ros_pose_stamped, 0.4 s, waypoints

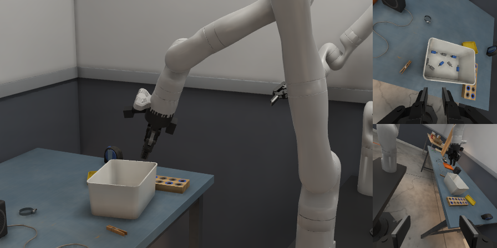R 338 -152 266, 26 82 -52, 91 -3 41, 85. L 549 366 224, 42 -9 -90, 42 -86 28, 27. Camera -286 1543 680, 50 -83 -26, -86 -52 1
right_pose: {position: {x: 0.3378, y: -0.1520, z: 0.2656}, orientation: {x: -0.554, y: -0.672, z: -0.457, w: 0.182}}
right_gripper: {position: 0.0853}
left_pose: {position: {x: 0.5493, y: 0.3659, z: 0.2239}, orientation: {x: 0.945, y: 0.245, z: 0.196, w: 0.097}}
left_gripper: {position: 0.0274}

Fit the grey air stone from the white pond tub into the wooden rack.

right_pose: {position: {x: 0.3378, y: -0.1521, z: 0.2657}, orientation: {x: -0.554, y: -0.671, z: -0.457, w: 0.183}}
left_pose: {position: {x: 0.6256, y: 0.3162, z: 0.1660}, orientation: {x: 0.893, y: 0.426, z: 0.135, w: 0.050}}
